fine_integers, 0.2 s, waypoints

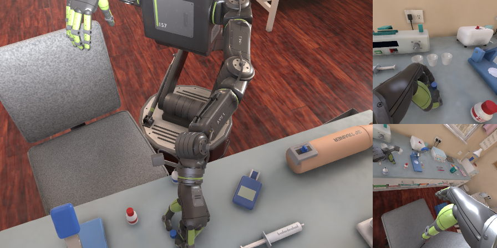R 492 -19 273, 0 0 -100, 100 0 0, 96, tips 15 -12 123, 21 106 124, 4 106 125, -13 107 122, -28 104 102. L 805 331 -1, 51 -28 -81, -57 -82 -7, 14, tips 18 -26 106, 17 -67 108, 6 -44 74, -10 -40 66, -21 -39 60. Camera 1031 474 720, -59 -27 -76, -41 91 -1
49191,-1925,27306,-22217,-22209,38,9600,1492,-1202,12307,2112,10564,12425,394,10632,12533,-1256,10667,12163,-2816,10435,10223,80485,33132,-147,27401,-8904,9199,1427,1760,-2624,10590,1718,-6739,10768,648,-4363,7420,-966,-4014,6593,-2110,-3873,5966

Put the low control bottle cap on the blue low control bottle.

49188,-1913,27306,-22218,-22205,30,9600,1492,-1200,12307,2112,10562,12425,393,10631,12533,-1256,10666,12164,-2816,10434,10224,80524,33154,-311,27397,-8899,9186,685,1755,-3122,10590,1817,-6249,10767,648,-4368,7435,-971,-4070,6534,-2087,-3869,5973
